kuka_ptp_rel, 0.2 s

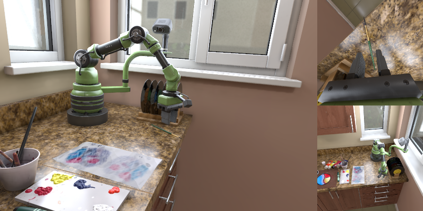R joints -46 61 82 -12 44 18, 262 274 59, 0 0 -100, 29 -96 0, 29. Camera 934 -152 332, -84 47 -26, 47 88 6

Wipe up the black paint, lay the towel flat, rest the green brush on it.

; hold
